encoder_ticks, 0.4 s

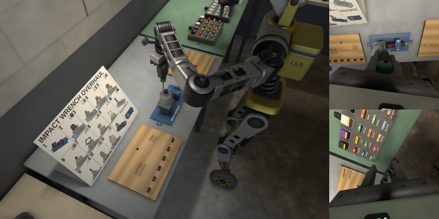R joints 103 93 -100 115 -90 93 -107, 329 -430 190, 0 0 -100, -77 -64 0, 46. L joints 98 57 -88 104 -84 97 -149, 438 264 242, 2 1 -100, -29 -96 -1, 32. Torso joints 482. Base. Camera 126 927 911, 26 -56 -79, -91 -42 0
3220,3106,911,3360,1029,3106,827,46,3167,2695,1043,3233,1087,3149,353,32,482,0,0,2048

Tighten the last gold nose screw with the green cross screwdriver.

3220,3106,911,3360,1029,3106,827,46,3189,2694,1022,3232,1097,3146,467,0,482,0,0,2048
